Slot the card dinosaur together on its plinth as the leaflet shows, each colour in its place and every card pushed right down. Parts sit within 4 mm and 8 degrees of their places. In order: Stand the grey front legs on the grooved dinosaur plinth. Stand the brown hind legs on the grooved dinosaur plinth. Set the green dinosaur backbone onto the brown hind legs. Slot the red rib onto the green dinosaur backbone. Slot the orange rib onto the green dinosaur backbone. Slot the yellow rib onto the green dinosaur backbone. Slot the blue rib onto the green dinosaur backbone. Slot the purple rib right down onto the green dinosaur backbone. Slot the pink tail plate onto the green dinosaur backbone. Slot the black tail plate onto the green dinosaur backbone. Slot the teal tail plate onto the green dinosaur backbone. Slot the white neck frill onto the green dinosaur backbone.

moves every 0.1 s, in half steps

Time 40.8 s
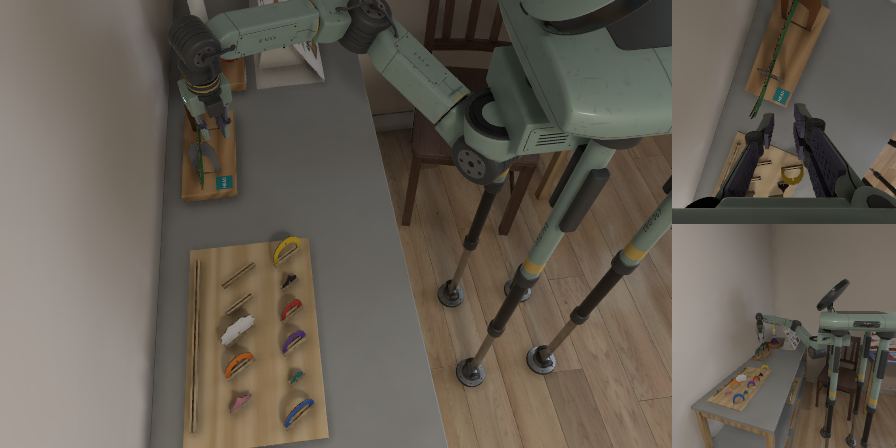C557 R433711442490598515584501554025e510677483

R551478412511464507500
R551478412509464507500
R553476412509464507500
R551476412509464509500
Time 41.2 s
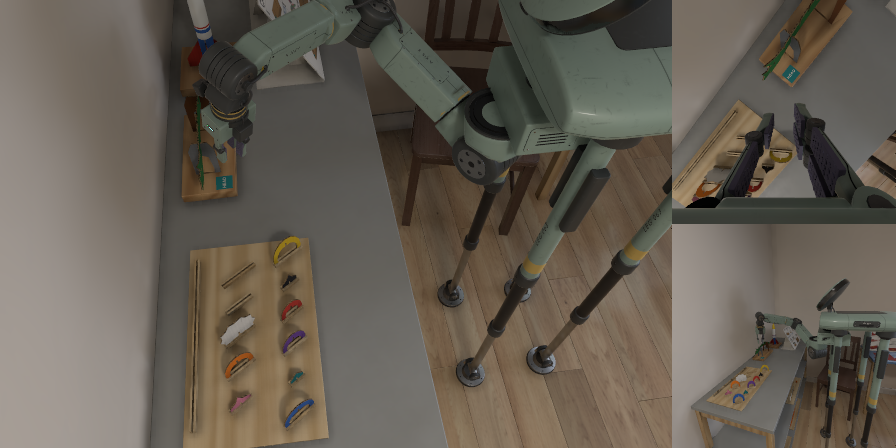C557 R444706424479596518567501574025e512672481

R549476414507466509500e492484479
R551476412507464509500
R547478416505466510500
R547476416505464510500
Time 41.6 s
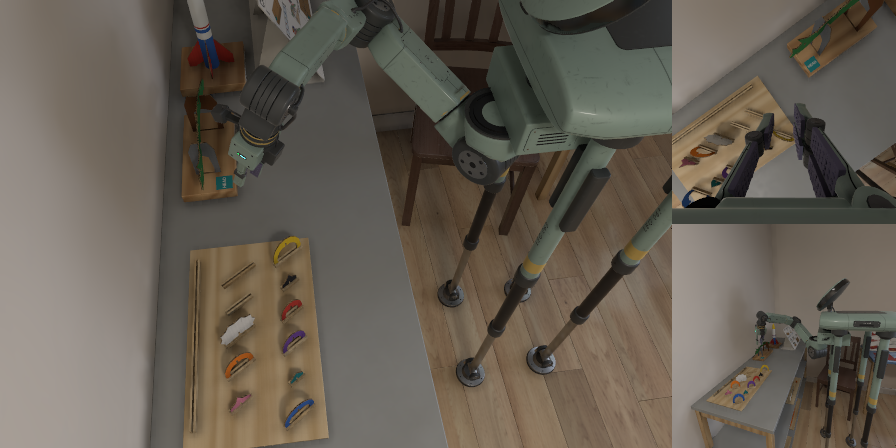C557 R455701405467593516546501589025e510668476

R547476416505464510500
R544480420503464510500
R542482424503464510500e476508472
R541486431501464510500e464528473
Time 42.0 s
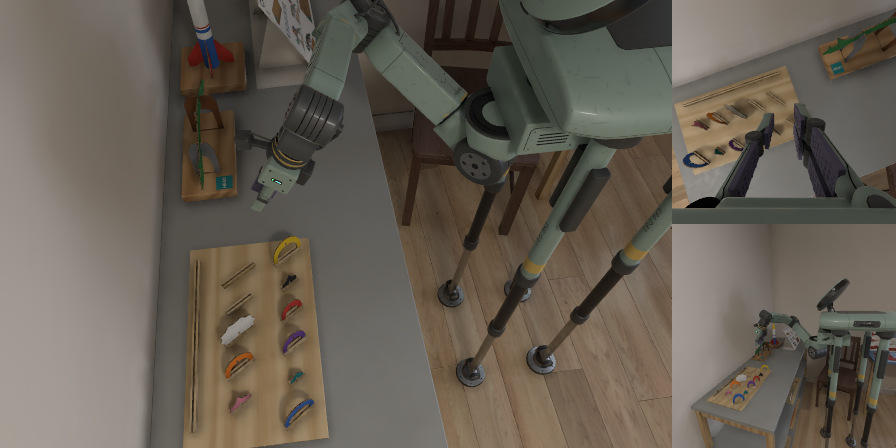C557 R464696388456589509520500598025e508665469

R535494439501464508500e472524478
R530504447500464506500
R527514456498462504500
R520530468498462502500
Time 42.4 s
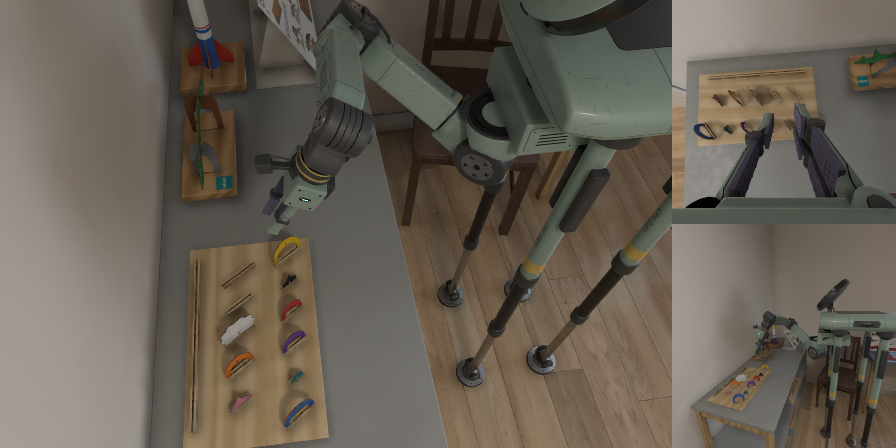C557 R470698377451587496492501600025e503670466

R514546477498462502500
R511560485500464500500
R511570489500462500500
R513580489500462498500
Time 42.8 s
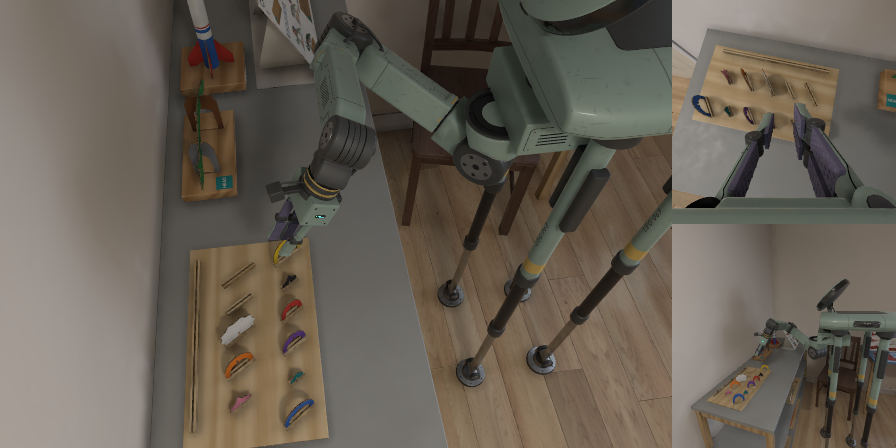C557 R473712374454587482465500594025e500680471

R513582489500464498500e494558531
R513586485500462500500e499554532
R515586483498464500500e496560524
R515578483498470500500e493562517
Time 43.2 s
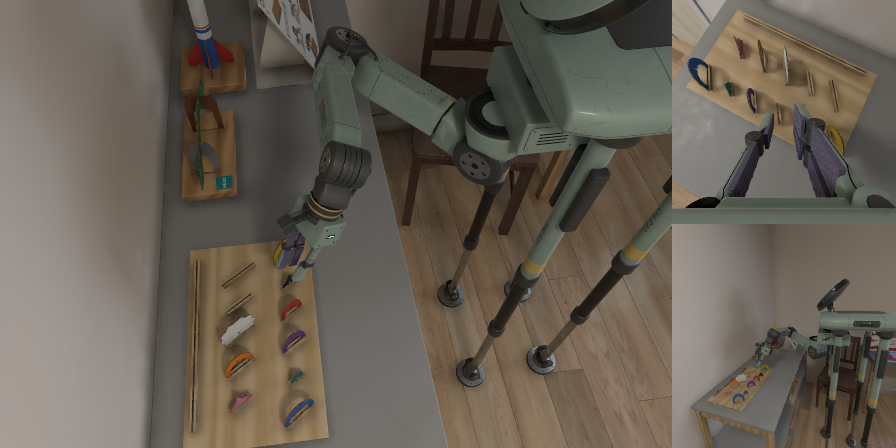C557 R476730371460587471442501581025e499693477

R513564485498476500500e497548510
R509544491e498530506
R504528498500496500500
R500514500
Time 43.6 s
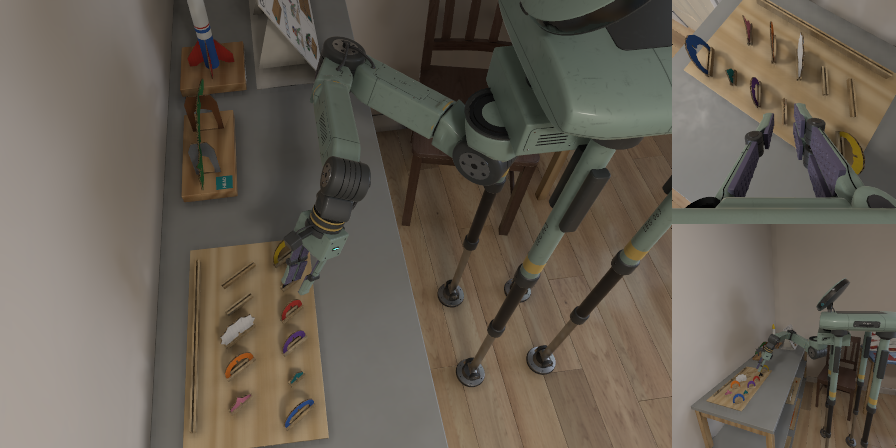C557 R477739369463587467435501576025e498700478

R500510502
hold
hold
hold
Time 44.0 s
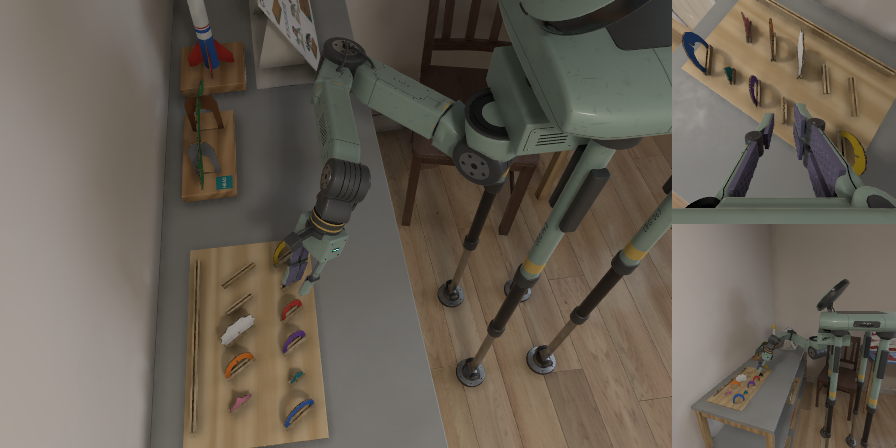C557 R477740369463587467435501576025e498701479

R500512500
R500528500
R500548500
R500564500
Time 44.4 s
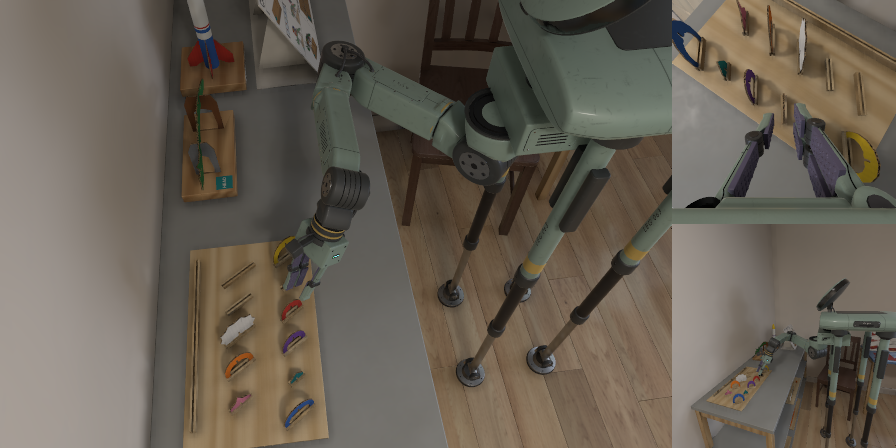C557 R477747369463587467435501576025e498704479

R500568500
R502558500
R502540500
R500526502
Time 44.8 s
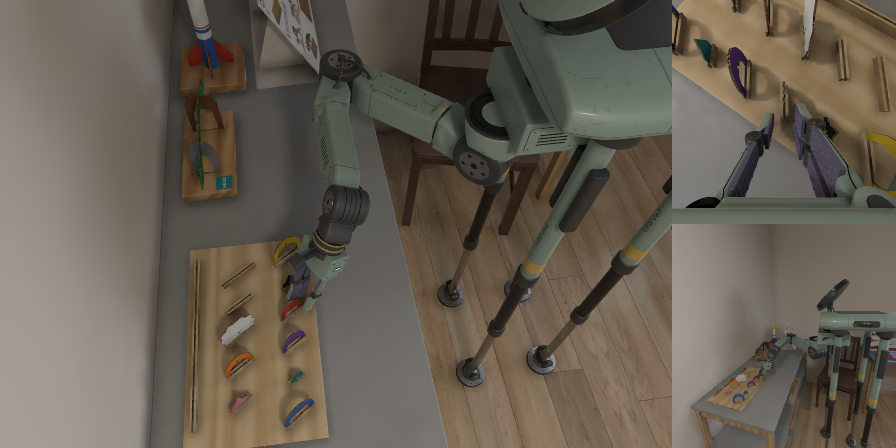C557 R477758369463587467435501576025e498710480

hold
R500504500
hold
R500500500500500500475
R500500500
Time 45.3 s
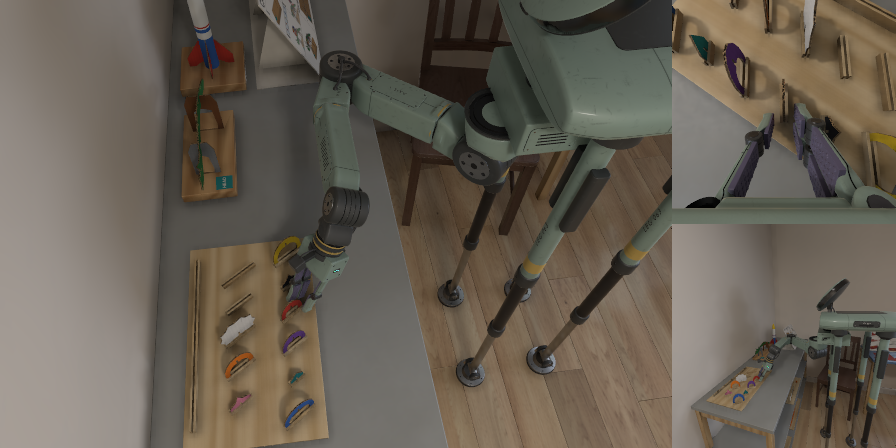C557 R477759369463587467435501576024e498711480

hold
hold
hold
hold
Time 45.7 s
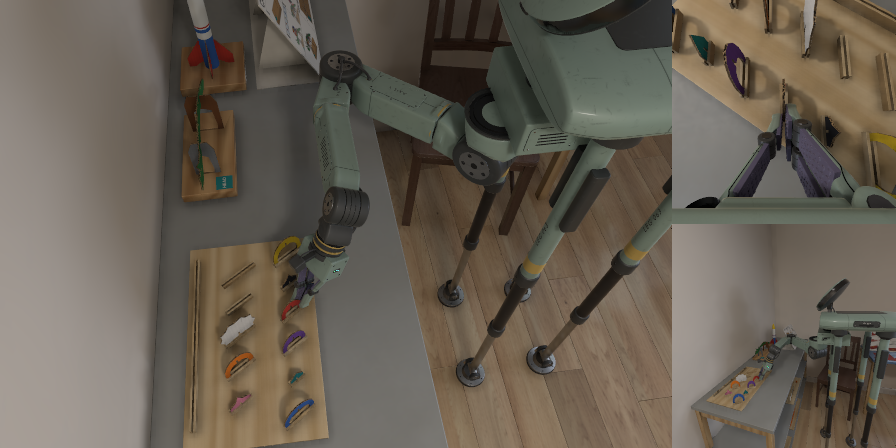C557 R477759369463587467435501576002e498711480

hold
hold
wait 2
R500486500
R500472500
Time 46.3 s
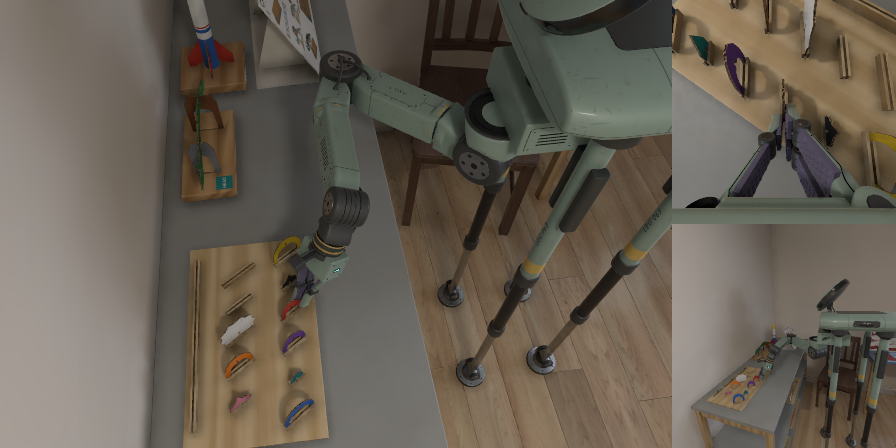C557 R477758369463587467435501576002e498710480

R500452500
R498436502
R491420515500502500500
R482412529500504500500
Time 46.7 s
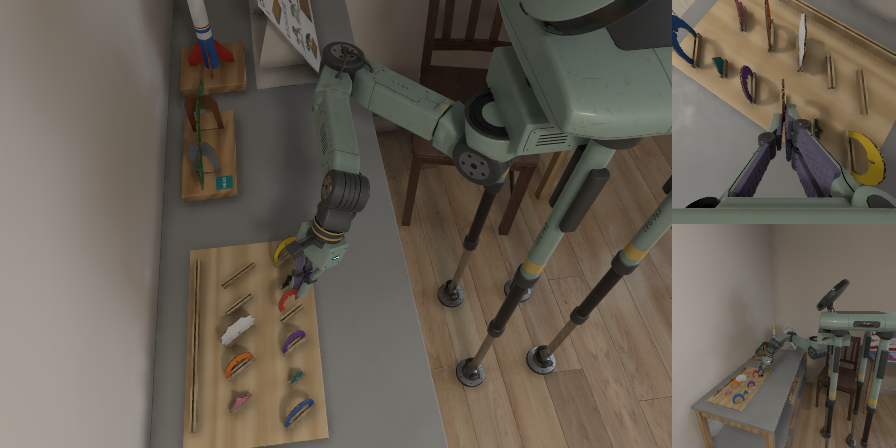C557 R477745370462587467436501576002e499704480

R470414549500508500500
R461420561500514500500
R455430570500522500500
R454436574502526500500
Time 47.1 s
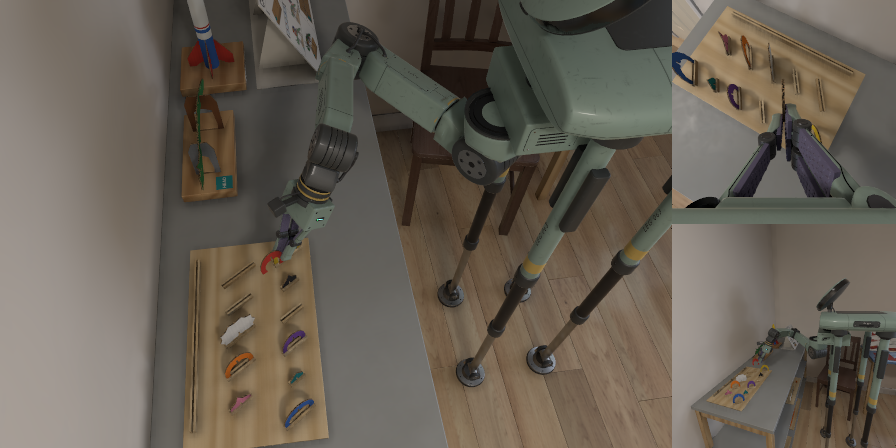C557 R469728383459587471444501583002e506697487

R450446582502530500500
R449458586500532500500e535486531
R447470590500530500500e533500532
R447480592502524500500e535500531
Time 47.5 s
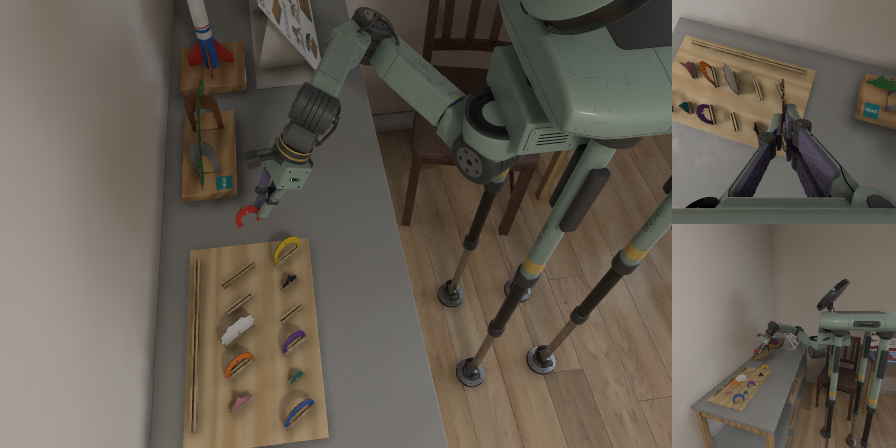C557 R459718401455587480463502593002e513694494

R445486595502520500500e535506531
R445488595500518502500
R445490595500514502500
R445492595500512500500
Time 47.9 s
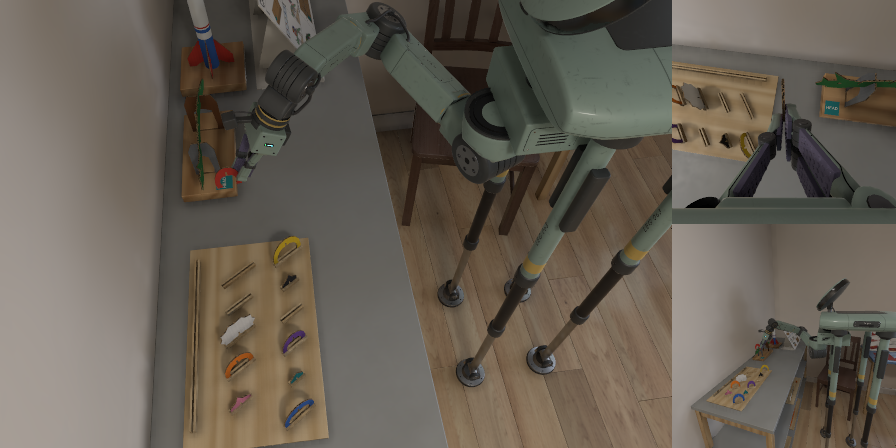C557 R447715421452587487475501597002e521696501

R445494593500512500500
R447494592502512502500
R445496597502510502500
R445498595500510502500
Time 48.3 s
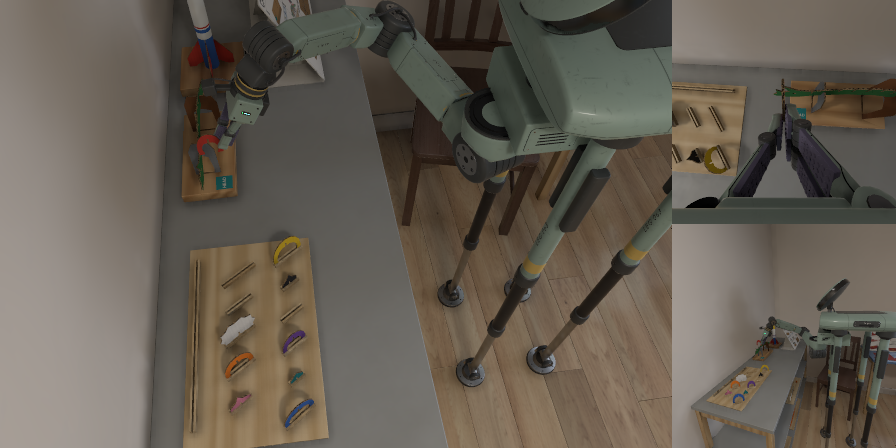C557 R436714441452587491483501598002e525698504

R445500595500508500500
R451502584500508500500
R461506567
R473510544502504502500
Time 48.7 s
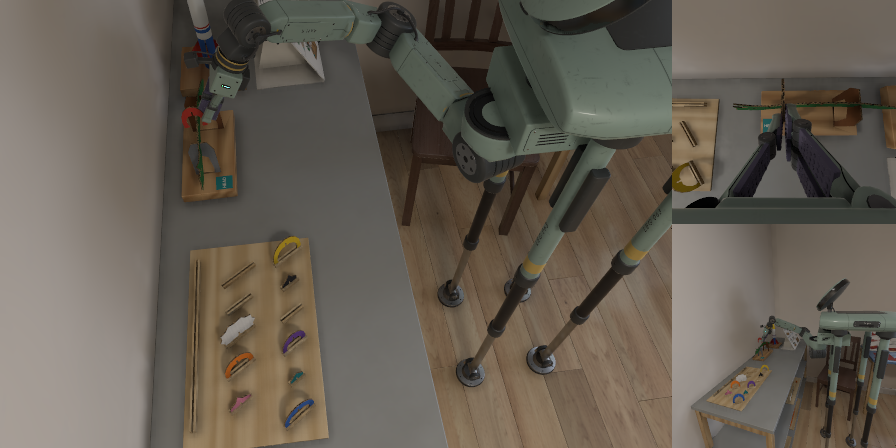C557 R425715460452587492488502599002e526699505

R486514523
R496518506
R500516500
R500510498
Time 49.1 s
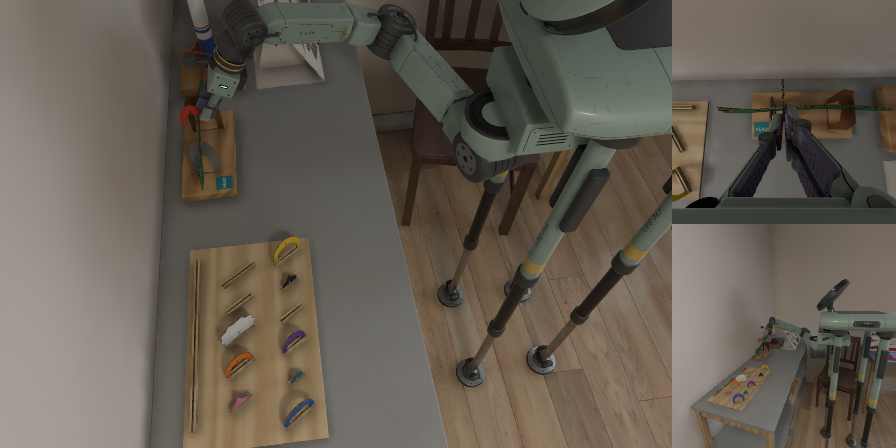C557 R424718463451587494489501599002e527701506

hold
hold
hold
R502514500
